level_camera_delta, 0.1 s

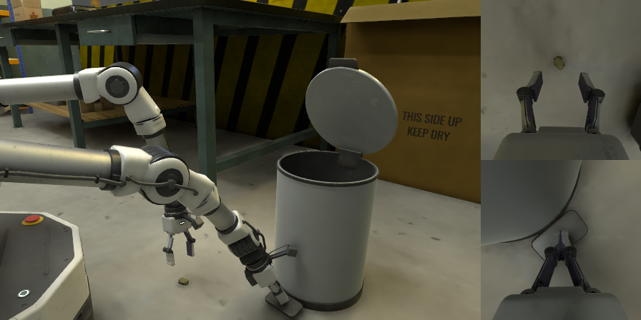R 115 645 744, 50 87 7, 14 0 -99, 0. L -177 589 852, 8 98 -17, -68 -7 -73, 62. Camera 679, 0 32 95, 100 0 0

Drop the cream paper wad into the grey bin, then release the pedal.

R500504499500500500501 L501534497
